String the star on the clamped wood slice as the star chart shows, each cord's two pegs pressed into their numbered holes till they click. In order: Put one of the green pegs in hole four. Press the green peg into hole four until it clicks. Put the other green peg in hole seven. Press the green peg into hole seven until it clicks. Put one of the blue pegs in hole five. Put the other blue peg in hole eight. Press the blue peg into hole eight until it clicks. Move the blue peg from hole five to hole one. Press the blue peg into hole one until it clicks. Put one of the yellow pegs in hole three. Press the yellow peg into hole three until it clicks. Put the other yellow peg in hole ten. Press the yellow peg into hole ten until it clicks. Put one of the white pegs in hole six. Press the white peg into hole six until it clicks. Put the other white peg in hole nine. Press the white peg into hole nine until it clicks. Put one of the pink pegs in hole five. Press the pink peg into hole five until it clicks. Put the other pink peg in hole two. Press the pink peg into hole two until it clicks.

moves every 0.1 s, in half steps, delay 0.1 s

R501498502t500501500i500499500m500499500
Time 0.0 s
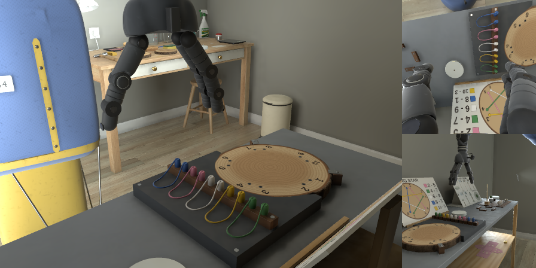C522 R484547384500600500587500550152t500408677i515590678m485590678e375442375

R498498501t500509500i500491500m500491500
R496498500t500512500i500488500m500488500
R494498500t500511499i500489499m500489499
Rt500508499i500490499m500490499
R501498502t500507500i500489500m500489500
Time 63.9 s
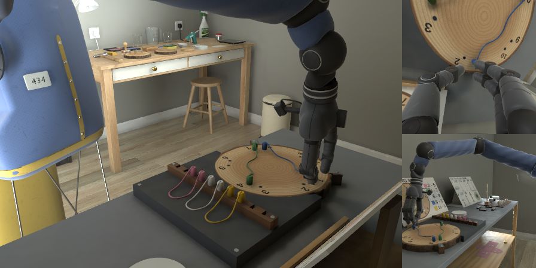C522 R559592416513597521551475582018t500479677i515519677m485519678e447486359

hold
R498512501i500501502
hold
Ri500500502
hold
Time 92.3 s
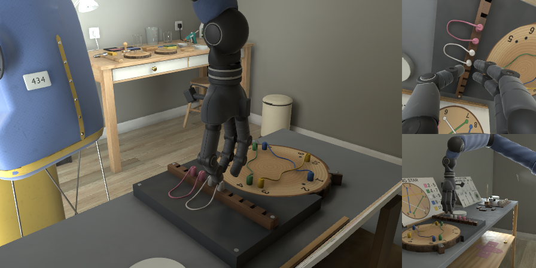C522 R510586404500600503558497581018t500478677i515520678m485519678e421471345

R499520503t500504500i500496500m500496500
R499516503t500505500i500495500
R499512503t500505500i500495500m500496500
R499506503t500505500i500495500m500495500
Rt500505500i500495500
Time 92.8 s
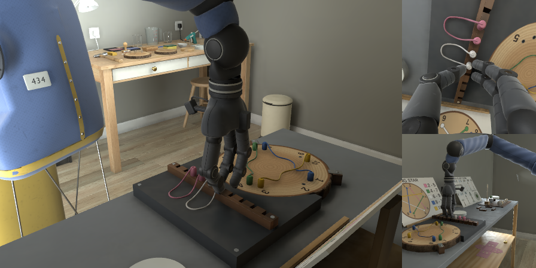C522 R510592404500600503558497581009t500483677i515515678m485516678e422474345

Rt500500499i500499500m500495500
Rt500499499i500500499m500495500
Rm500495500
Rm500495500
Rm500495500
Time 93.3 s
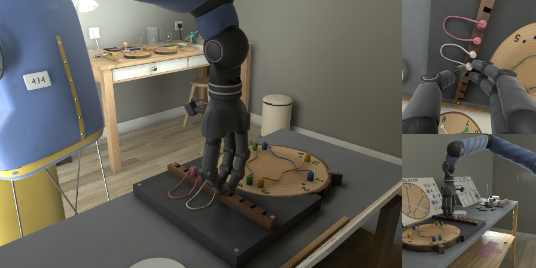C522 R510592404500600504558497581006t500483676i515515678m485509678e422474345

Rt500499500m500495500
Rt500504499i500496499m500497499
Rt500514494i500489496m500491495
Rt500523489i500482492m500485491
Rt500523488i500480491m500485491
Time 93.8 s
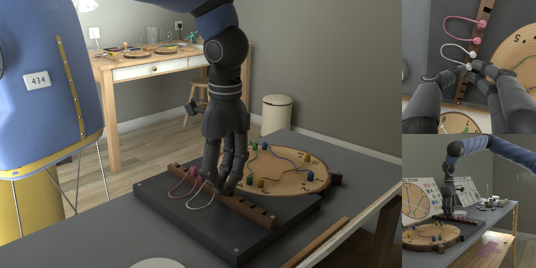C522 R510592404500600504558497581000t500487675i515514678m485501676e422474345

hold
Rm500489494
R499490503
R501480502
R501464504
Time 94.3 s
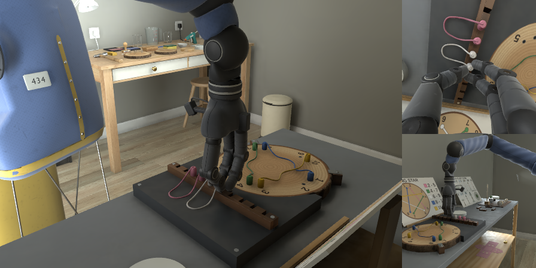C522 R510591404500600504558497581000t500488674i515514678m485498674e422473345

R505450509e493474511
R524436530502498499500e508468527
R540432556e528470541
R537450587504498499500e543482546
R524476611506496498500e548494542
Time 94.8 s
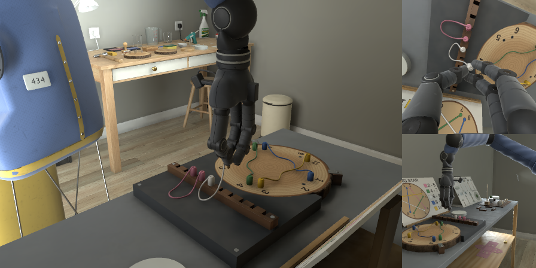C522 R515577410501600505558496582000t500488674i515514678m485498674e423466351

R510498620506494500500e552506536
R503514616506496500500e552518530
R500538598507496497500e545532517
R499556573507496497500
R498556539506496500500
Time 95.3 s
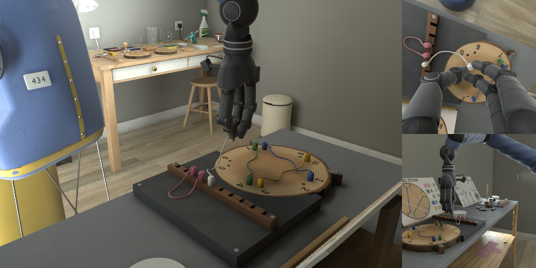C522 R519579440502600510554491583000t500488674i515514678m485498674e437467361

R499546513506498498500
R498524501
R496504501502500499500
hold
hold
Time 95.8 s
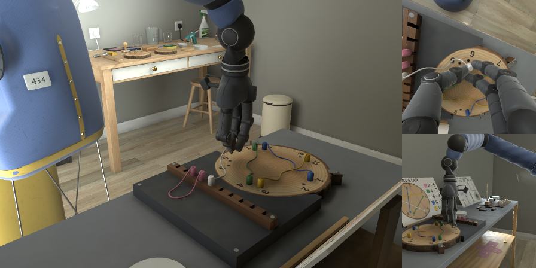C522 R518589445502599513553488584000t500488674i515514678m485498674e441474360

hold
R497510503501500497500
R494518507503500497500
R495520504
R497516503
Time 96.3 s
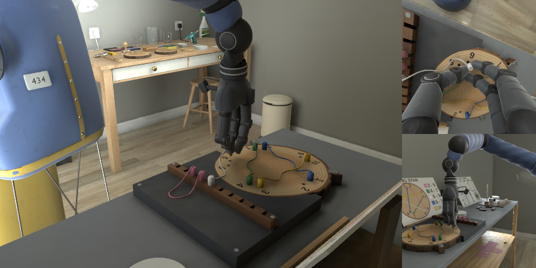C522 R518591446503599514553486584000t500488674i515514678m485498674e441477358

R499512503e504506499
R499508503
hold
R499500503
hold
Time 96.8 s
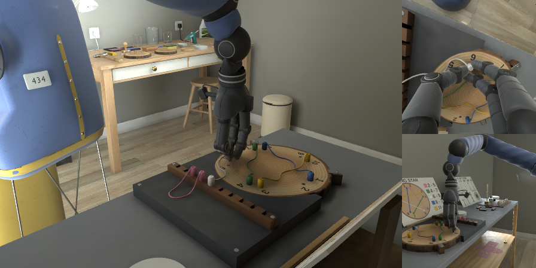C522 R518594446503599515553486584000t500488674i515514678m485498674e442478358

hold
R499502503
R501504502
R501504502
R499504503
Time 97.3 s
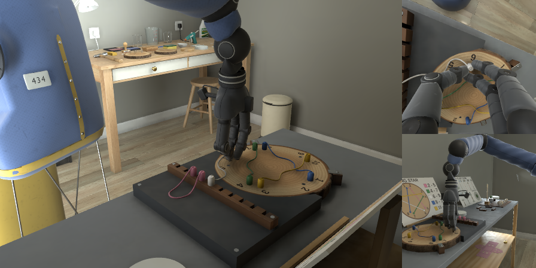C522 R518595446504599515553486584000t500488674i515514678m485498674e442478358

hold
hold
Rt500520491m500490495
R500500504t500513494i500486494m500497498
Rt500500499i500497498m500511502
Rt500491502i500504500m500520504
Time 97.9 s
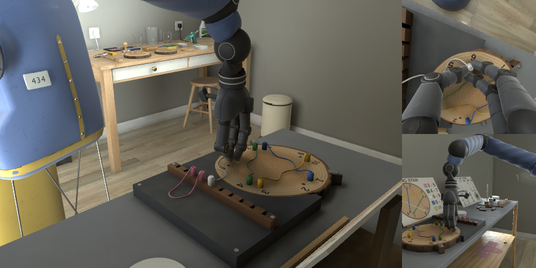C522 R518595446503599515553486584000t500488674i515514678m485498674e442479358

R499496503t500490502i500505500
R499494503499498498500t500490503m500513503
R498484501504500492500t500496501
R497476499508500488500m500503500
R493474488508500488500t500501500
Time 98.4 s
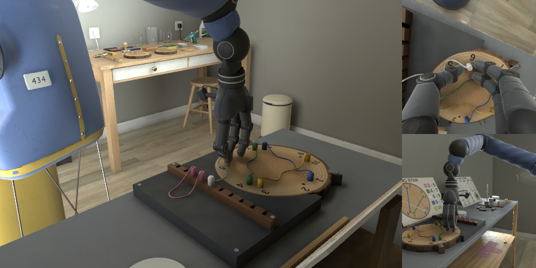C522 R518593446507598517552482584019t500478677i515520678m485519679e438479354

R494480479507500491500
R496490478
R496498484
R498504494
R500506500e499502498
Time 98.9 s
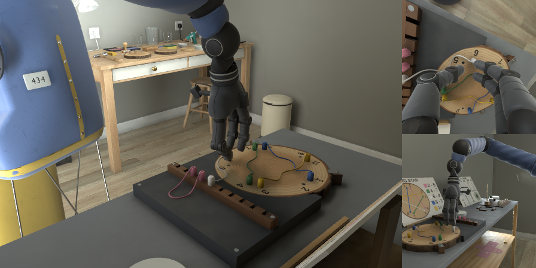C522 R517590441512597521550476583019t500479677i515520678m485520678e432480348

R501506502
R500504504
R500506504i500499500
R499508503
R499510503i500499501
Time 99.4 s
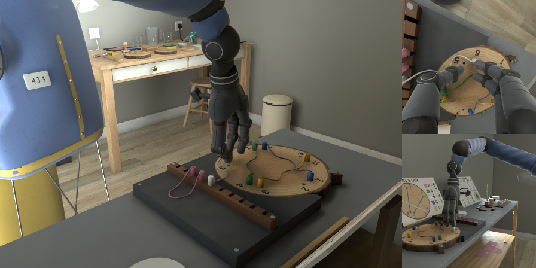C522 R517592441512597521550476583019t500479677i515520677m485520678e432481348

R499512503
R501512502
R500514500497502499500
hold
hold
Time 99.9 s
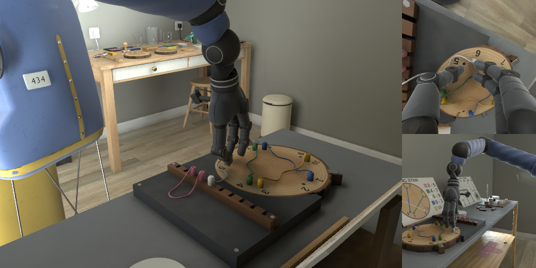C522 R517593441513597521551475582018t500479677i515519677m485520678e432482347

Ri500500502
hold
R498504501
R498486501
R497464497496500501500
R489446476494500502500e475464501
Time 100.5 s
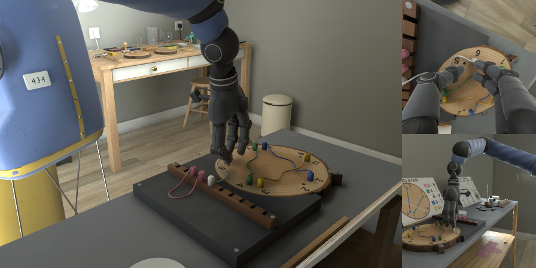C522 R517590440512597521551476583019t500479677i515520679m485520678e431480348

R479442448491500505500i500500499e459458494
R468460420488500509500e455466489
R464482404485500510500e459474487
R466496404483500513500e469480490
R471502417483500513500e482482498
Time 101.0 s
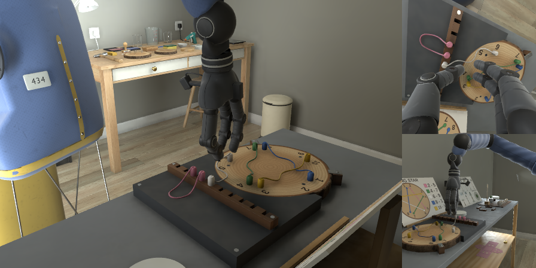C522 R509582421507599512552487584018t500479677i515520678m485520678e421472345

R480512446486500509500e497490503
R487516471489500506500
R493512488
hold
hold
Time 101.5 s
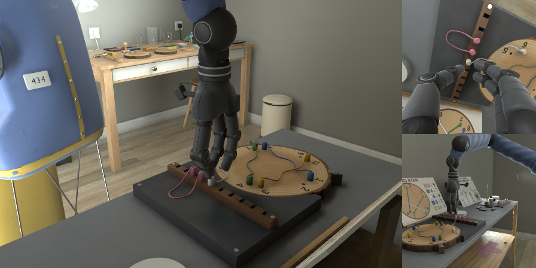C522 R505585409501600504553496585018t500479677i515520678m485520678e419470345

hold
R499508503499500503500
R499518503
R499522503
R499520503t500505500i500495500m500496500
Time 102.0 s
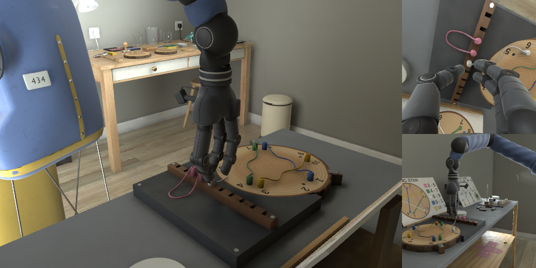C522 R505588409499600503553497585018t500479677i515520678m485520678e421471345

R499518503i500494500m500495500
R499514503t500505500i500494500m500495500
R499506503t500505500i500494500m500495500
Rt500505500i500499500m500495500
Rt500500499i500499499m500495500
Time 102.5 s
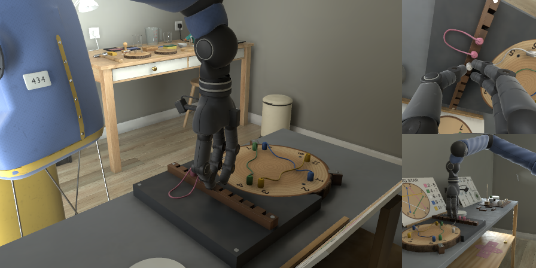C522 R505592409500600503553497585007t500484677i515514679m485514678e422473345

Rt500499499m500495500
Rm500495500
Rm500495500
Rm500494500
Rt500504499i500496499m500497499
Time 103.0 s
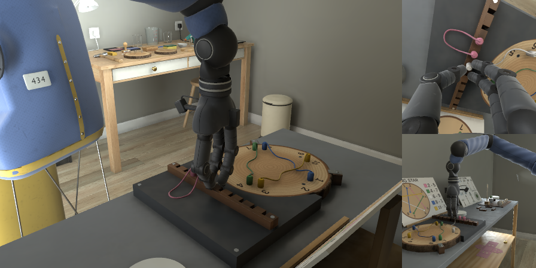C522 R505592409500600503553497585004t500483677i515514678m485506678e422473345

Rt500514495i500489496m500491495
Rt500523489i500481492m500485491
Rt500524487i500479490m500484491
Rt500522488
hold
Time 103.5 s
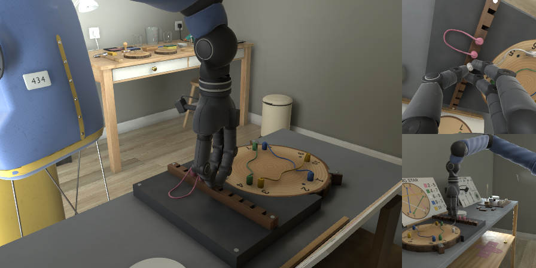C522 R505592409500600503553497585000t500488675i515514678m485498674e422473345

R501490502
R501480502
R500464504e489480506
R505448507500496500500
R519428516500484500500
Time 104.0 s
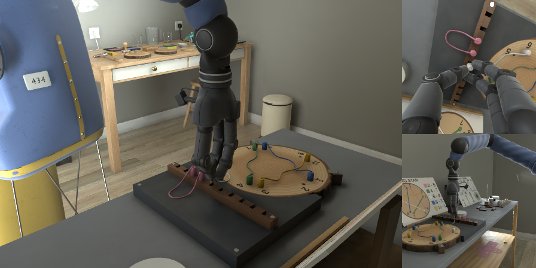C522 R506585410500600504552497586000t500488675i515514678m485498674e420469346

R536414529500468500500
R553412546502450499500e529448562
R568420556503438501500e544448578
R581438564503434501500e563458590
R590460571503434501500e575470598
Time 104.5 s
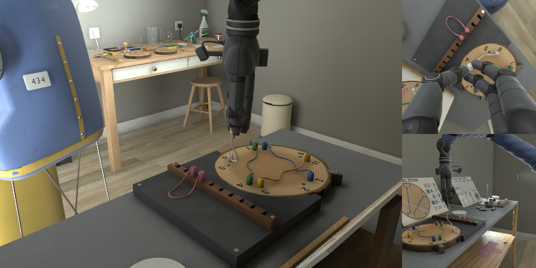C522 R522564422497600505506495600000t500488675i515514678m485498674e430455365

R594482574503434501500e582484606
R594504576503432501500e586498611
R592526575503432501500e587510613
R586546570502434499500e584522610
R578566565502434499500e580534605
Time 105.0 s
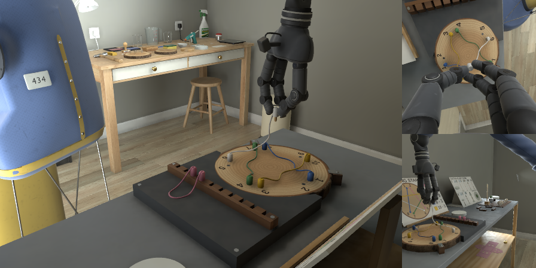C522 R548567441491599505445491583000t500489675i515514678m485498674e453455397

R567576558502434499500
R561574554500432500500
R553566546500434500500e560548593
R533556532500448500500e546550555
R512542515500466500500e529544515
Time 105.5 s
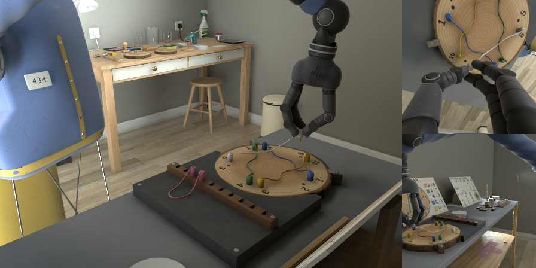C522 R563585454486599500410487541000t500489675i515514678m485498674e468463420

R501524502499482498500e516528498
hold
R496498501
hold
hold
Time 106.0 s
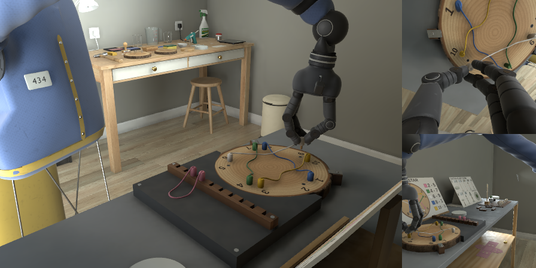C522 R564589455487599498405488530000t500489675i515514678m485498674e472468421

hold
hold
R497498499
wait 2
R499498503
hold
R498504501501500502500
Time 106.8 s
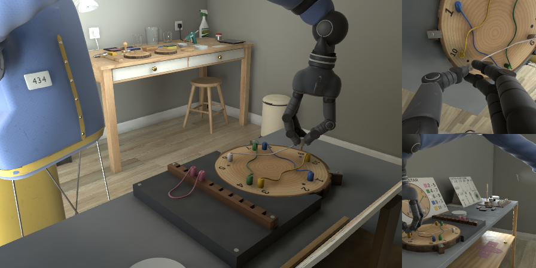C522 R564589454487599498406488531000t500489675i515514678m485498674e471468421

R499514496503500503500e514528493
R500520496503500503500e517534489
R499516496e515532490
R498512501e513526495
R498508501
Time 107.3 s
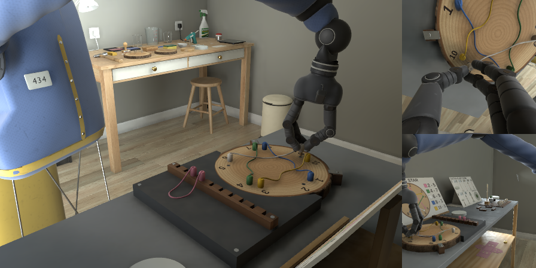C522 R563594453485599500406485530000t500489675i515514678m485498674e474474418

R498504501
hold
hold
hold
R499502503
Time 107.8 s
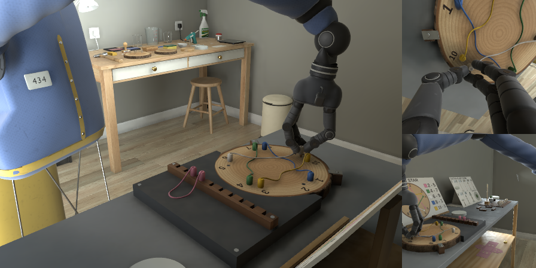C522 R563595453485599500406486530000t500489675i515514678m485498674e474474417

R499504503
R499504503
R499504503
R499504503
hold
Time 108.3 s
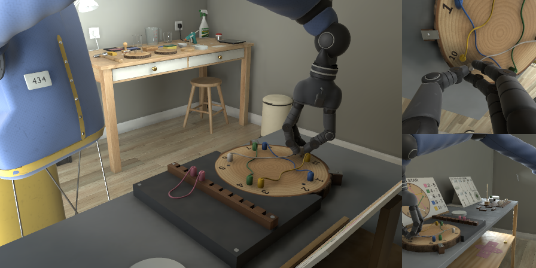C522 R564595453485599500406486530000t500489674i515514678m485498674e474475417

hold
hold
R496500501t500518491i500480492m500492496
R496498501t500507497i500490496m500504500
Rt500495501i500501499m500517503
R497498503t500490502i500505500m500517503
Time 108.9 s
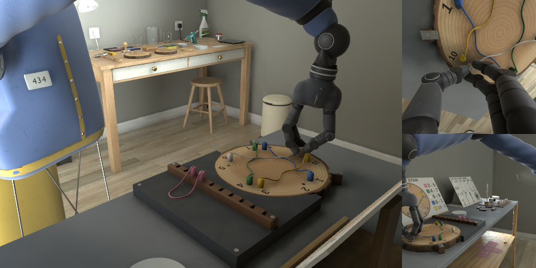C522 R563595453485599500406486530000t500489675i515515679m485500674e474475417

R497496503t500489502i500505499m500517503
R498494501501500502500t500491502i500505500
R500484500505500507500t500497501i500502500m500505501
R504476500508500510500t500501500
R513476501510500509500
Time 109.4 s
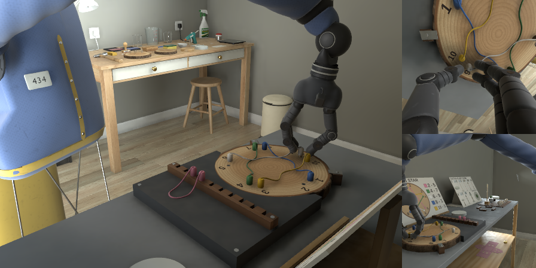C522 R563593453482598503406482530020t500477677i515520678m485519678e475475419

R520480503507500508500i500499500
R521488505504500505500
R515498507
R508504504
R501506502
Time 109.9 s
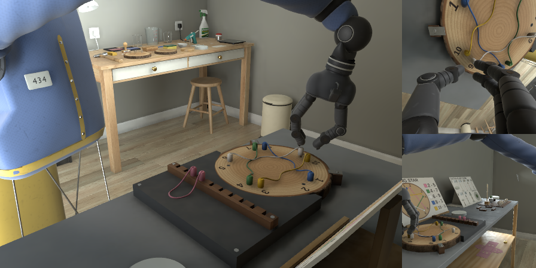C522 R568591454477597507407476529018t500479677i515520678m485519678e478478426

R496506501
R496506501
R498506501
R498508501
R498510501
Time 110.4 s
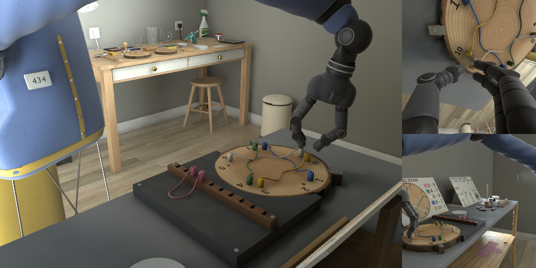C522 R568592454477597507407476529018t500479677i515519677m485519678e478479426

R499512503500500500500i500501501
R499514503
R497514503i500502502
Ri500502502
hold
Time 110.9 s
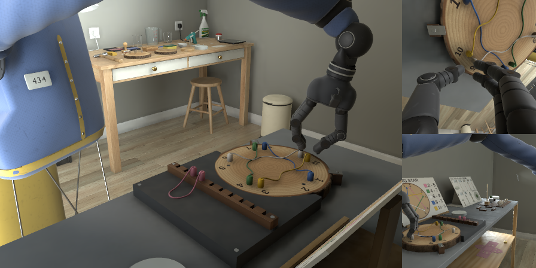C522 R568594454476597507408475529018t500479677i515519677m485519678e479480427

Ri500502503
Ri500503503
R498504501
R496486501
R489462500i500504503
R458448486499488496500i500502501
R423448471498472494500i500499499
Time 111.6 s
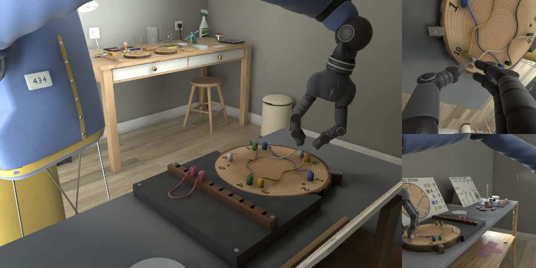C522 R567589453477597507407476528019t500479677i515522680m485519678e477477426

R398462461500458494500i500498498
R387478455500448494500
R384490453499444492500
R383494454501442491500
R381496455502442493500e413440428
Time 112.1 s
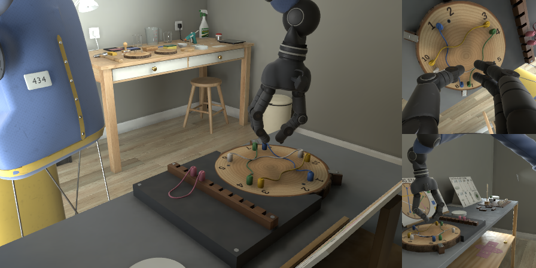C522 R535582440486599496403485479018t500479677i515520678m485519678e453452399

R382496452502442493500e411444433
R383496454504442494500e410454429
R386498453504444494500e406464426
R393502452504444494500e408474430
R404504459505444496500e414486430
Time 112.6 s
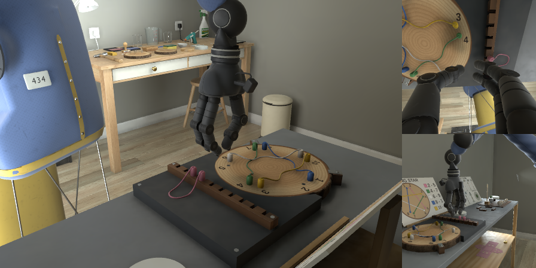C522 R506582428496600493425493435018t500479677i515520678m485519678e431440384

R429510471506456498500e442510430
R460516483504470499500e474532435
R483512494e495528459
R496502501501496502500
R500496504
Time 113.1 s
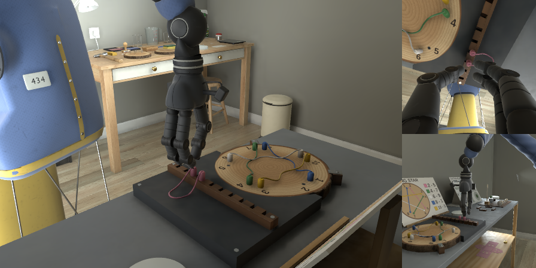C522 R493585422500600497448497415018t500479677i515520678m485519678e417442368

hold
hold
R498508501e508516488
R497518503e514530480
R497522503e517536477
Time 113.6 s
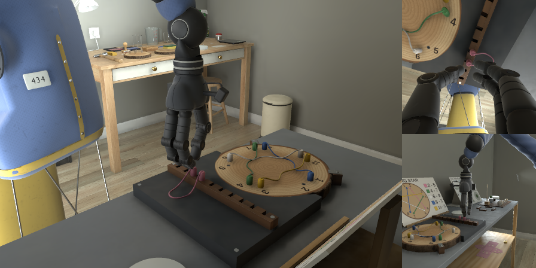C522 R492587422499600497448497415018t500479677i515520678m485519678e418445366

R499520503t500504500i500495500m500496500e515534477
R499516503t500505500m500495500e514524486
R500512504t500505500i500495500m500495500e511514494
R500506504t500505500i500494500m500495500e507508495
Rt500505500i500494500m500495500e503506497
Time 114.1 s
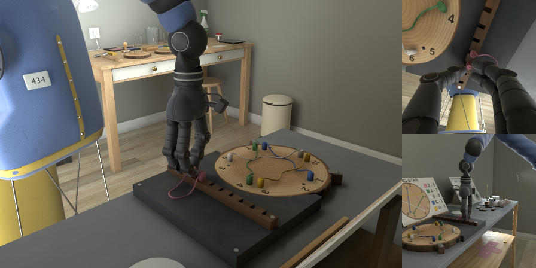C522 R492591422500600497448497415009t500484677i515515678m485515678e421449363

Rt500500499i500500499m500495500
Rt500499500i500500499m500495500
Rm500495500
Rm500495500
Rm500494500
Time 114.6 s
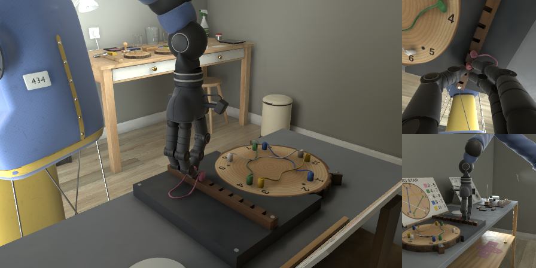C522 R492592422500600497448497415005t500483677i515515678m485508678e421450363

Rt500506497i500496498m500497498
Rt500515493i500488495m500491495
Rt500524488i500481492m500485491
Rt500524488i500479491m500485492
hold
